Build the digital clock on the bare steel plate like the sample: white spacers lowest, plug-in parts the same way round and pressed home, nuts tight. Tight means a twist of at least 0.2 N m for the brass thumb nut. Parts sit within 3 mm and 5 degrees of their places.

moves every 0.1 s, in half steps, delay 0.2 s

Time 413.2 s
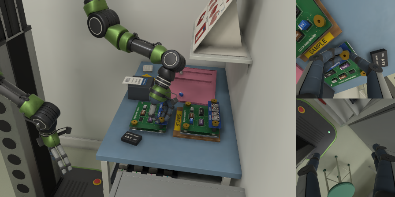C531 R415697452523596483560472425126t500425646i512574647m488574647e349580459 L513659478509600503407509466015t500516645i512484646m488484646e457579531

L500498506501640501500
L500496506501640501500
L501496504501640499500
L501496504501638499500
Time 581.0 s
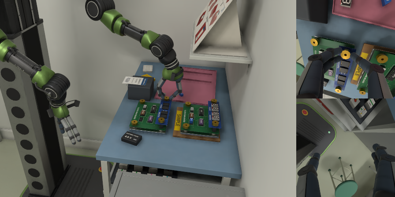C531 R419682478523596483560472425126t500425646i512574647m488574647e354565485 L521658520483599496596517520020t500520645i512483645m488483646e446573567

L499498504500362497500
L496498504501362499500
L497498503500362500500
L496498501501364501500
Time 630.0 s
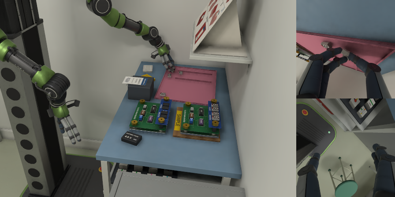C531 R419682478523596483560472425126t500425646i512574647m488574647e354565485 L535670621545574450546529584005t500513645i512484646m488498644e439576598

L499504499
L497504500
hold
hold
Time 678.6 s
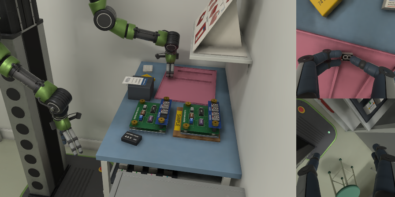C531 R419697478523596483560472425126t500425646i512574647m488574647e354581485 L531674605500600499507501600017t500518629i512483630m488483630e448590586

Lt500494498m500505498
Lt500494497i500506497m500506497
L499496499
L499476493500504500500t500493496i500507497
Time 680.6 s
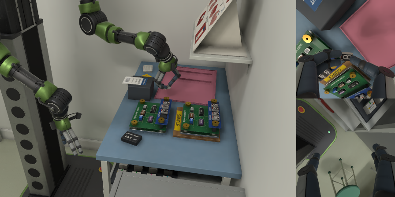C531 R419697478523596483560472425126t500425646i512574647m488574647e354581485 L521654529501600501590499544017t500518629i512483631m488483630e437592572

L479496349500562500500
L481504361499558499500
L482514380497552500500
L486526412497542500500
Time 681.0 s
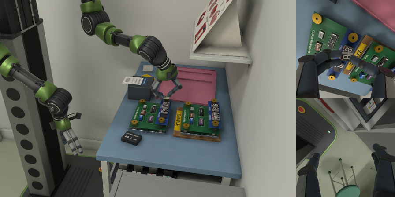C531 R419697478523596483560472425126t500425646i512574647m488574647e354581485 L518653503500600501600499509017t500518629i512483631m488483630e442588561

L490532445497532500500
L493526473
hold
hold
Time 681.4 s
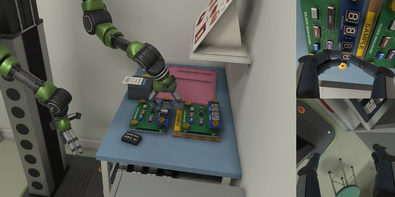C531 R419697478523596483560472425126t500425646i512574647m488574647e354581485 L516657488501600501599499485017t500518629i512483631m488483630e444586556

L500500503500500500500
hold
hold
hold
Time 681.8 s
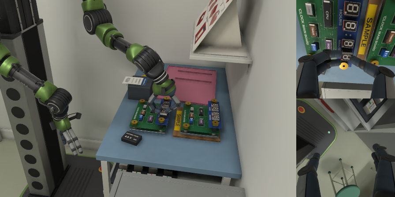C531 R419697478523596483560472425126t500425646i512574647m488574647e354581485 L516659487501600500599499483017t500518629i512483631m488483630e444586555

L499498501
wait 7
L499502504
L499504504499502501500
L497506506
L499506504
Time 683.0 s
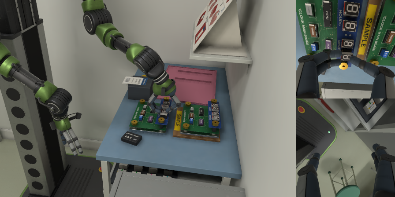C531 R419697478523596483560472425126t500425646i512574647m488574647e354581485 L516659488500600500599500483017t500518629i512483631m488483630e444586556

L499506501
L499506501
L499506501
L499506501
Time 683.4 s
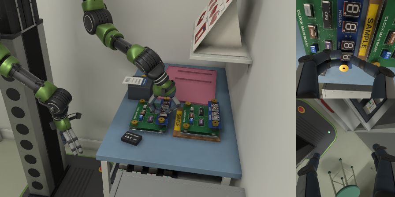C531 R419697478523596483560472425126t500425646i512574647m488574647e354581485 L516660488500600500598500482017t500518629i512483631m488483630e444586556

L499504501
hold
hold
hold
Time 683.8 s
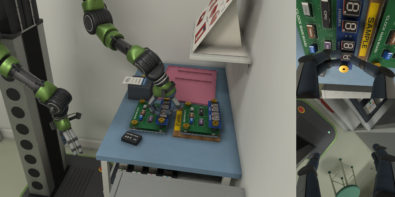C531 R419697478523596483560472425126t500425646i512574647m488574647e354581485 L516661488500600500598500482017t500518629i512484631m488483630e444586555

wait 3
L499500504
hold
hold
L499504504
L499508504
L499512504
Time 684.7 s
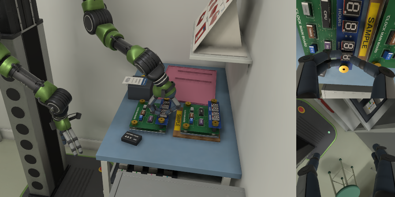C531 R419697478523596483560472425126t500425646i512574647m488574647e354581485 L516661488500600500598500482017t500518629i512484631m488483630e444586556

L499516504
L499520504
L499522504
L499522504
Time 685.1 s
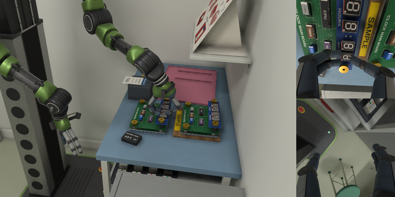C531 R419697478524596483560472425126t500425646i512574647m488574647e354581485 L516662488501600499598499482017t500518628i512483630m488483630e445585555

hold
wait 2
L499510504t500496499i500504499m500504499
L499500504t500500501i500501500m500501500
L500498503t500502500i500499500m500499500
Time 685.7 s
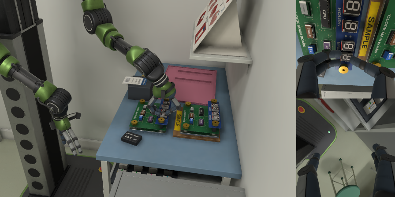C531 R419697478524596483560472425126t500425646i512574647m488574647e354581485 L516662488501600499598499482018t500518627i512483630m488483629e445585555

L500494503t500503500i500497500m500497500
L499478501t500505500i500495500m500495500
L494456506t500507501i500492500m500493500
L480432520
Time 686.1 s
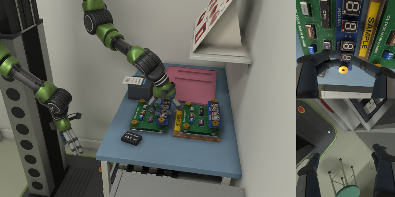C531 R419697478523596483560472425126t500425646i512574647m488574647e354581485 L516660488500600500598500482025t500521628i512480630m488479630e444586555

L462418538t500504501m500496500
L440422559501500501500t500502501m500498501
L426432573
L425446578t500501501
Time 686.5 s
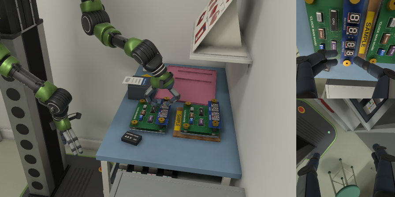C531 R419697478523596483560472425126t500425646i512574647m488574647e354581485 L510647494500600500598500483034t500526629i512474630m488475630e439589562

L431456572
L446468556501500501500
L459478541
L476486524
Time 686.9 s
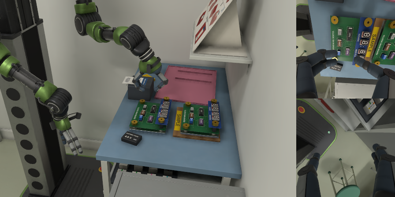C531 R419697478524596483560472425126t500425646i512574647m488574647e354581485 L499640505500600500598500483035t500527630i512474630m488474631e428593574

hold
hold
hold
hold
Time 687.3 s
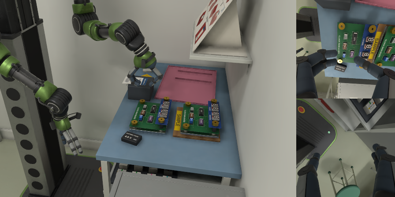C531 R419697478523596483560472425126t500425646i512574647m488574647e354581485 L496639507499600500598501483036t500527630i512474630m488474631e426594577

hold
hold
L500500500
hold
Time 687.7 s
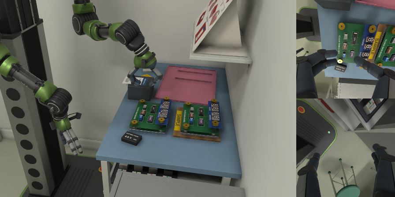C531 R419697478523596483560472425126t500425646i512574647m488574647e354581485 L496639507499600500598501483036t500527630i512474630m488474631e426594577

hold
hold
hold
hold
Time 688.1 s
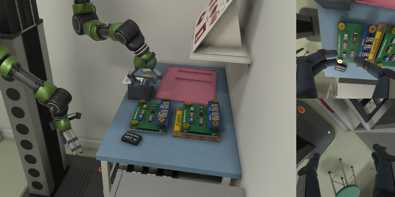C531 R419697478523596483560472425126t500425646i512574647m488574647e354581485 L497639507499600501598501483036t500527630i512474630m488474631e426594577

done
